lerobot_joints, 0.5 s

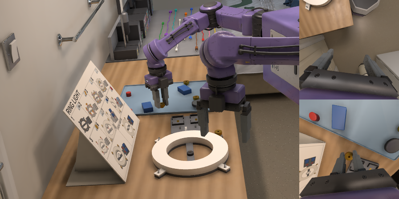R joints 90 77 81 111 -63 -99 -39, 455 -358 67, 0 0 -100, -97 -24 0, 25. L joints 151 57 41 102 83 111 -139, 472 328 281, 0 0 -100, -72 69 0, 94. Torso joints 651. Base. Camera 855 1316 868, -19 -89 -41, -96 26 -12
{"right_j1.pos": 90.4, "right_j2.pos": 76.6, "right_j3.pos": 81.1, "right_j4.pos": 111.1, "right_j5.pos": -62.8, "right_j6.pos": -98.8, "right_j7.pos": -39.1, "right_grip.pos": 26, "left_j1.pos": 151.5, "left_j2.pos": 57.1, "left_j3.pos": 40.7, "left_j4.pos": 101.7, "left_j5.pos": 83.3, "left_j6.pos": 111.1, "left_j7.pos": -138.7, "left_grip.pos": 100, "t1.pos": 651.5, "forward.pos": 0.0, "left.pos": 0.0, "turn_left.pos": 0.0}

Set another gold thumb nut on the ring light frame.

{"right_j1.pos": 89.5, "right_j2.pos": 54.6, "right_j3.pos": 82.3, "right_j4.pos": 104.9, "right_j5.pos": -62.1, "right_j6.pos": -98.7, "right_j7.pos": -45.8, "right_grip.pos": 17, "left_j1.pos": 151.4, "left_j2.pos": 57.2, "left_j3.pos": 40.8, "left_j4.pos": 101.7, "left_j5.pos": 83.3, "left_j6.pos": 111.1, "left_j7.pos": -138.8, "left_grip.pos": 100, "t1.pos": 651.3, "forward.pos": 0.0, "left.pos": 0.0, "turn_left.pos": 0.0}
